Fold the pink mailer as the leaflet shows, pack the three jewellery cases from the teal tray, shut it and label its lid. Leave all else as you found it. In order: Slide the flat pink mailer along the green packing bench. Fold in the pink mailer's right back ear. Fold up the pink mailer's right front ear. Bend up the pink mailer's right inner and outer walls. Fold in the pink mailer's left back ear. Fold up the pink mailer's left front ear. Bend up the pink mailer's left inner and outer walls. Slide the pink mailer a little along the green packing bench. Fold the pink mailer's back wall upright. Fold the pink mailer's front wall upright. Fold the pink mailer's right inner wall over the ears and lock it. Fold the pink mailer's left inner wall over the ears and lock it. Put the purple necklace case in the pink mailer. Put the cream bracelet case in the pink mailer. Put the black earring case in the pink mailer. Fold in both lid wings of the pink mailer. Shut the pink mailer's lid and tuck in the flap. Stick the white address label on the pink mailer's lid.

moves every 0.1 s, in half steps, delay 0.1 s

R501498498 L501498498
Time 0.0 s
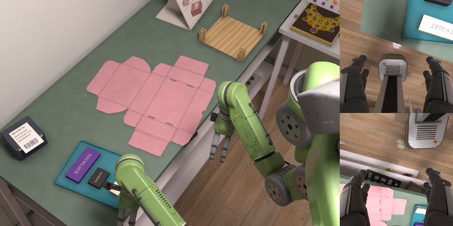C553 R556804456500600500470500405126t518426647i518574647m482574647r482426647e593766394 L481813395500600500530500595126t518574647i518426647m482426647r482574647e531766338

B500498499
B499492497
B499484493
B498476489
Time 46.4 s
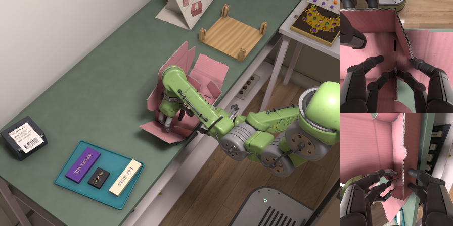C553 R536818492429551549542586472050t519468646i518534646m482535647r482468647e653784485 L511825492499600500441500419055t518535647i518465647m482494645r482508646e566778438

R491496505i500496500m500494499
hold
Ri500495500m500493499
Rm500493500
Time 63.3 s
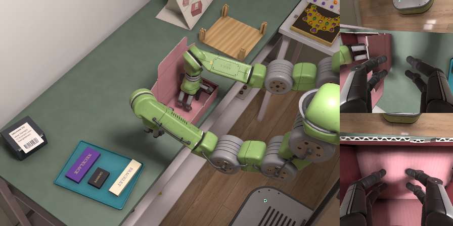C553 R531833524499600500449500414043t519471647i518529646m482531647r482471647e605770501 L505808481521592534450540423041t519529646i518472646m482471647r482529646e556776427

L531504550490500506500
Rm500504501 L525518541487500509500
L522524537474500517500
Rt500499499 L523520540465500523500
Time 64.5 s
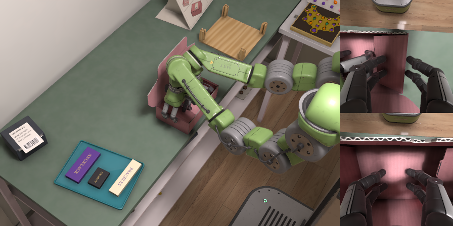C553 R532833524499600500449499414044t519470647i518530646m482531647r482471646e606770501 L516821499500600500446501416044t519529646i518469647m482470646r482529646e566777443

L500516500i500501500
Ri500507502 L500508500t500496499i500507498m500506499r500494499
Lt500494499i500510497m500510498r500491498
Rr500495501 Li500509498
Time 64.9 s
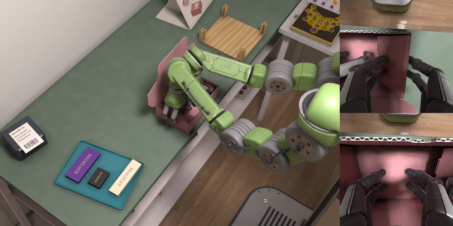C553 R531833524499600500449499414044t519470647i518529646m482531647r482471646e606770501 L516823499500600501446501416040t519528646i518472646m482471646r482528646e566778443

Ri500508502 Li500505499
Lt500495499i500503500r500491498
Rt499501500m500502500 L499504502t500494499i500504500m500506499r500490498
L500522500t500493498i500505499m500507498r500488497
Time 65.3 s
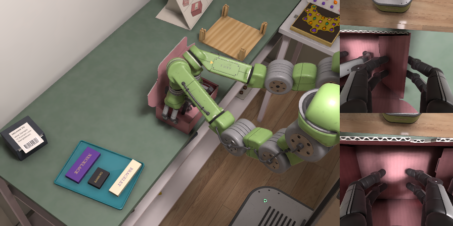C553 R531833524499600500449500414044t519470647i518529646m482530647r482470646e606770501 L516824499500600500446500416035t519527646i518476645m482475646r482526646e566778443

L498538499t500492498i500506498m500508498r500487497
L499536497t500492498i500506499r500487497
Rt500501500m500501501 L498522495t500493498i500505499m500505499r500488497
Ri500509503 L498510495t500493498i500505499m500505499r500488496
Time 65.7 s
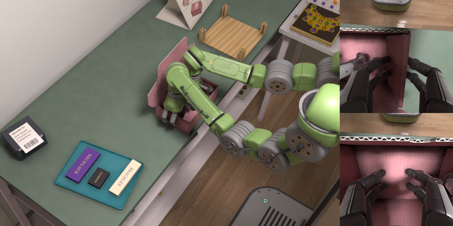C553 R531833524499600500449500414043t518470647i518529646m482531646r482470646e605769501 L515829498500600500446500416024t519521644i518482644m482482644r482521644e566780442

L498506495t500489497i500510498m500510498r500483495
Ri500510503 L498504495t500489497i500510497m500511497r500484495
Ri500510502 L498504495i500512496m500513496r500484495
Rt500501500r500495501 L498504495t500490497i500514495m500515495r500484494
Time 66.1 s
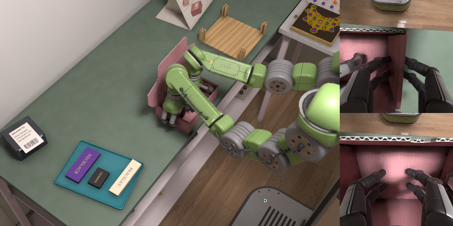C553 R531833524499600500449499414043t518470647i518529647m482531647r482470646e605770501 L515829497500600501446501416019t519517644i518482644m482482644r482517644e566780441

Ri500510502 L496504494i500516495m500517495r500483494
L496504494t500489496i500517494m500518494r500482493
Rm500499500 Li500518493m500519493r500482493
Ri500510502m500499500 L498504495497500501500t500489495i500520492m500521491r500481492
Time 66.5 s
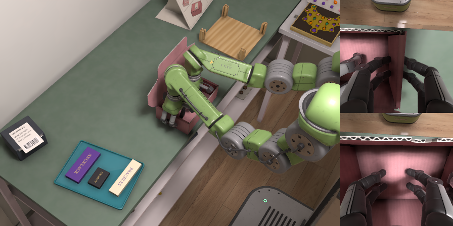C553 R532833524499600500449499414043t518470646i518530647m482531647r482470646e606770501 L515829496500600501446501416017t519516644i518482645m482482645r482515644e566780441

Lt500488495i500521491m500522491r500480491
L498510495t500487494i500522490m500523490r500479490
Rt501500500 L498514495t500486494i500523490m500524490r500477490
L496518494i500524490m500525489r500476489
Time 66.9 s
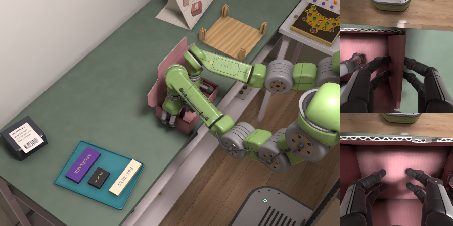C553 R532833524499600500449499414044t518470646i518530647m482531647r482470646e606770501 L515829496500600501446500416017t519515644i518483644m482483644r482515644e566780441

Rm500498500 L496522494t500485493i500525489m500526488r500475488
Lt500484493i500527487m500528487r500474487
Rr500495502 Lt499483492i500528486m500529486r500473486
hold
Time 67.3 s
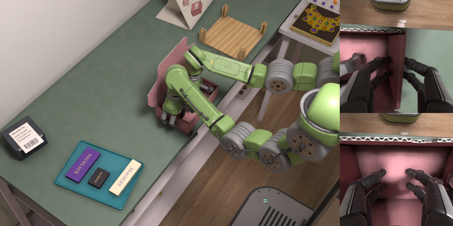C553 R532833524498600500449499414043t519471646i518530647m482531647r482470646e605769502 L514829496499600501446500416015t519515644i518484643m482484644r482515644e566780441

Rm500498500 Lt500482491i500529485m500530485r500471485
Rt499499500i500510502
Lt500482492i500525488m500526487r500471485
Lt500487495i500518492m500519492r500479491
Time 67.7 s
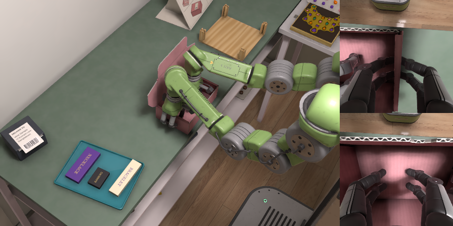C553 R531833524499600501449500414044t518470646i518529646m482530647r482470647e605770501 L514830496499600500446500416003t519510642i518491641m482491641r482510641e566780441

Ri500511502 Lt500496499i500506498m500506498r500493498
L501514498t500501499i500500499m500500499r500500499
Rm500499499 Lt500501499i500499499m500499499r500501499
Rr500496501 L503510499t500502500i500499500m500499500r500501500
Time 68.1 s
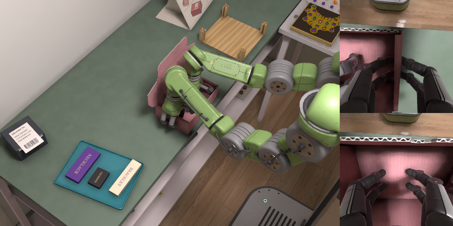C553 R531833524499600500449500414044t518470646i518530646m482530647r482470647e606770501 L514831496499600500446499416007t519513642i518490641m482490642r482512642e566780440

L500490500t500502500i500498500m500498500r500501500
Rm500501500 L500466500t500508502i500491502m500491502r500508502
L500442500t500515503i500485503m500485503r500515503
Ri500511503 L501430503503500499500t500513504i500485504m500486504r500515504
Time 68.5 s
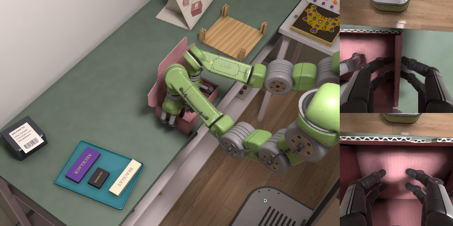C553 R532833524499600500449500414044t518470646i518530646m482529646r482470646e606770501 L514824496500600500446500416022t519521644i518482643m482482643r482519644e566779441

L506434512510500494500i500489503m500489503
L508444520521500484500t500503501i500494502
Rt501500501 L508462520540500473500i500497501m500496501
L505480518550500466500t500501500
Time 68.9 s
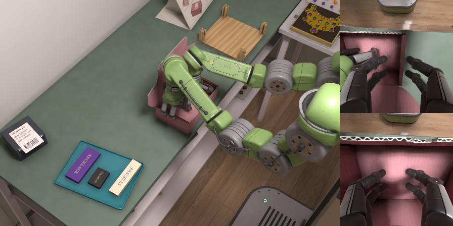C553 R532833524499600500449500414044t518470646i518530646m482530646r482470646e606770501 L516812499510598516447519417041t519529646i518471646m482471646r482529646e563776439

L502502510539500474500
L500518504519500487500i500499500
L501524503507500495500
L501524503t500502501
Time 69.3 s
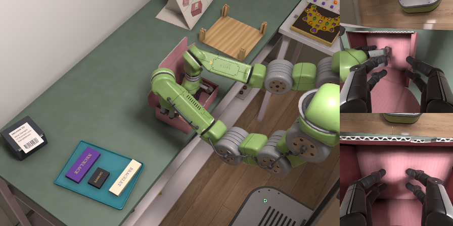C553 R531833524499600500449500414044t519470647i518530646m482530646r482469647e605769501 L517813501522592534450540423041t519528645i518471646m482470647r482529646e561779435

L502534501
Rt500501500 L504538502t499504502r500503501
Lt499508502
L504530502t499511503r500508503
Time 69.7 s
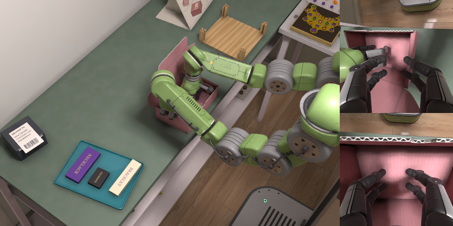C553 R531833524499600501449500414044t519470647i518530647m482530646r482469647e605769502 L516815501520592534450540423036t519522644i518470646m482470647r482524644e561780435

Rt500501499i500512502r500497501 Lt499513504r500510504
Lt499514504r500511504
Lt499516504r500512504
Rt500499500 Lt499517504r500513505
Ri500512503r500497501 L504524502t499519503i500498500m500498500r500516504
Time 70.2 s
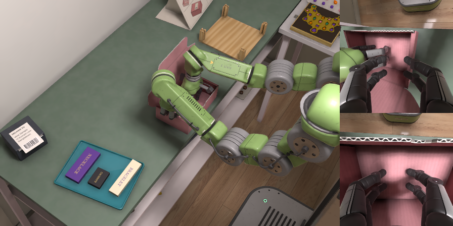C553 R532833524499600501449500414043t519471646i518530646m482530646r482470647e605770502 L517814501520592534450539423037t519524645i518470646m482470647r482525645e561780435

L502498501t499527502i500492500m500492500r500523503
L502472487t499534500i500487500m500487500r500530501
L501460447t500539497i500483500m500483500r500535498
R504522495 L497464410t500521497i500482500m500482500r500526496
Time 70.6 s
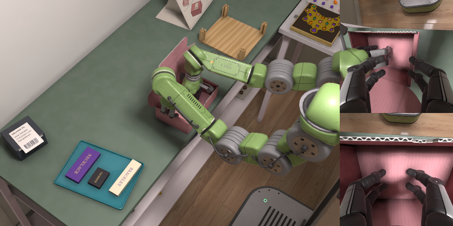C553 R532833524499600500449499414045t519470646i518531647m482530646r482470646e606770502 L517810500522592534451540423074t518552647i518461646m482462647r482548648e561779433

R490518489 L478478389t501502500i500485500m500485500r500507499
R474516485501502498500 L455492385500504500500t501492502r500496501
R462516482501504498500r500499501 L436500389497520505500r500492501
R456516481501504498500i500511502r500501501 L429502399495540511500t500495501
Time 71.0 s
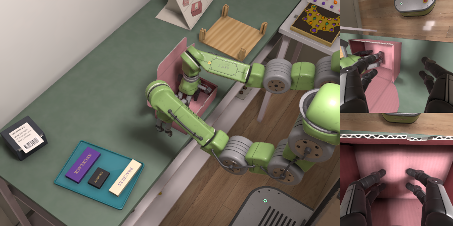C553 R528833522500600500448500414045t519470646i518531647m482530646r482466647e600767501 L511806477522591534448541425098t519559646i518445647m482445647r482560646e561775423

R452516479500504500500r500503500e475490497 L429500417494556517500t500498500e467412486
R454518480500504500500r500504500e453470497 L430500433494566522500e483442494
R455518478i500510502r500505500e471474500 L429498448493570523500e455436505
R460510481500502500500r500505500e453456495 L426500460491572523500e472460507
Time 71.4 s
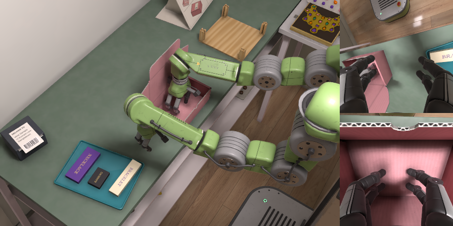C553 R517833519500600500446500416045t519470646i518531647m482530646r482466647e590760501 L496806460521595522417530452096t519556647i518444647m482444647r482557646e552761421

R477482487i500509501r500506499e474470499 L424500474491572523500e452452517
R495446496500502500500 L423502485493572523500
R507408503i500497499r500501500 L430500498493572523500
R526396510502496501500i500492498r500499500 L440500505495570524500
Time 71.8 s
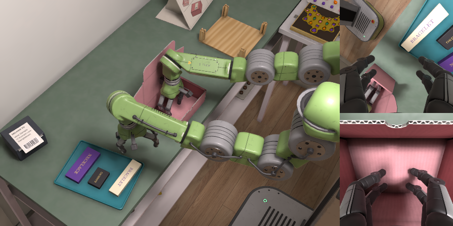C553 R512826517500600500445500416054t519470646i518539648m482530646r482471646e589757500 L479807454515599508401515501096t519556647i518444647m482444647r482557646e543752425

R553408528502480501500i500491498 L447504514495570524500
R576432545503462499500 L453510520495564524500
R581456554503444499500 L473508516497540516500
R580470556505430498500i500499500
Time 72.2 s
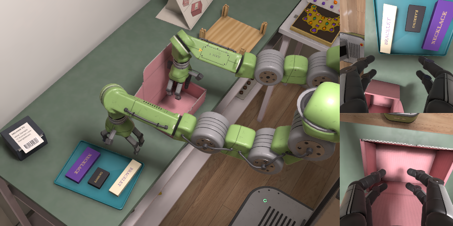C553 R523809523498600502463501407045t519470646i518531646m482530646r482470647e600758502 L467808457502600500411501546096t519556647i518444647m482444647r482557646e539750429

R587476559505424498500
R596478564505424498500
R604480570505426498500
R611482573505428498500
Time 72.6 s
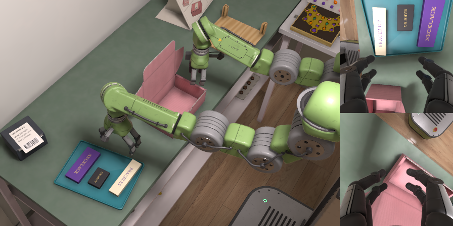C553 R541804536496600505516505401044t519470646i518530646m482530646r482470647e616760504 L467809457500600500413500548096t519556647i518444647m482444647r482557646e539750429

R612484576504434500500
R611486578504438500500
R611488578505442498500e557506510
R608490576505446498500e548512510
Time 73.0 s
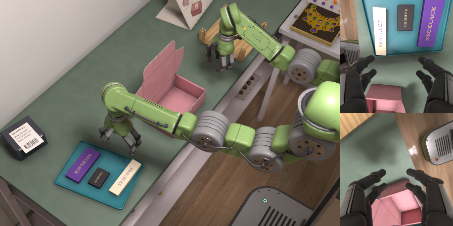C553 R564801552493600506559509420044t519470646i518530646m482530646r482470647e631760505 L467809457500600500412500548096t519556647i518444647m482444647r482557646e539750429

R595494566504452500500e538512509
R577494552503462499500
R546496529503480499500
R517496510
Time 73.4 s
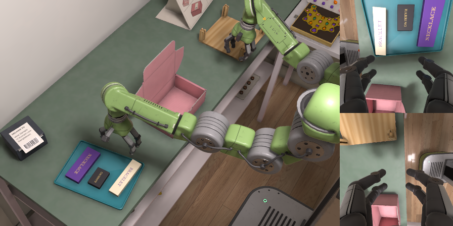C553 R582800565491599506581511442044t519470646i518530646m482530646r482470647e638761507 L467809457500600500412500548096t519556647i518444647m482444647r482557646e539751429

Re492512507
hold
hold
hold
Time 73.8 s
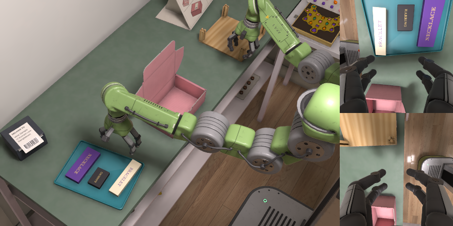C553 R583800566491599506581511443044t519470646i518530646m482530646r482470647e637762507 L467809457500600500412500548096t519556647i518444647m482444647r482557646e539751429

R503500499500500500500
R504498500 L504498497
L504498495
R504498500
hold
